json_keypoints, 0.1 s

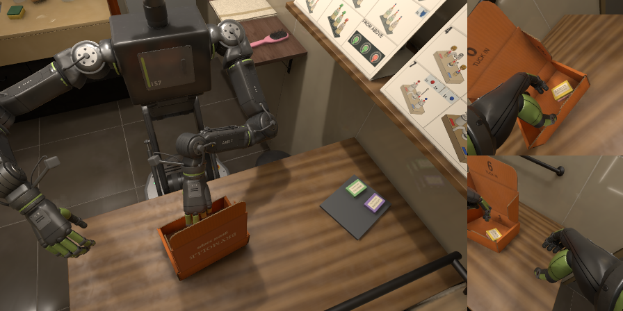R 514 -315 992, 4 37 -93, 95 26 14, 50, tips 15 14 124, 21 79 125, 4 79 125, -12 80 122, -27 81 109. L 509 -35 926, 0 -1 -100, -98 18 -1, 57, tips 15 -11 125, 24 -83 125, 6 -83 125, -10 -40 66, -21 -40 59. Base. Camera 895 -55 1734, -56 20 -81, 30 95 3
{"right": {"points": [508.9, -359.3, 1103.7, 480.2, -324.6, 987.1, 546.9, -306.2, 997.2], "thumb": [15.2, 14.2, 124.2], "index": [21.0, 79.1, 125.2], "middle": [4.0, 79.3, 125.4], "ring": [-12.4, 80.2, 121.6], "little": [-27.0, 81.5, 109.4]}, "left": {"points": [508.3, -34.0, 1046.5, 470.8, -28.2, 926.3, 546.7, -41.8, 926.7], "thumb": [14.9, -10.8, 124.5], "index": [24.0, -82.9, 125.4], "middle": [6.4, -83.1, 125.5], "ring": [-9.8, -40.1, 65.9], "little": [-21.2, -39.7, 58.9]}, "base": [0.0, 0.0, 0.000]}

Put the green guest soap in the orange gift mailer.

{"right": {"points": [509.0, -358.6, 1104.0, 480.3, -324.1, 987.4, 546.8, -305.7, 997.3], "thumb": [15.4, 14.0, 124.2], "index": [21.7, 79.2, 125.2], "middle": [3.9, 80.0, 125.3], "ring": [-12.5, 80.0, 121.6], "little": [-27.1, 81.5, 109.4]}, "left": {"points": [476.3, 11.1, 1049.0, 437.8, 17.1, 929.1, 513.8, 3.5, 928.9], "thumb": [15.0, -10.9, 124.5], "index": [24.0, -83.3, 125.5], "middle": [6.4, -83.4, 125.5], "little": [-21.3, -38.7, 59.5]}, "base": [0.1, 0.0, 0.000]}
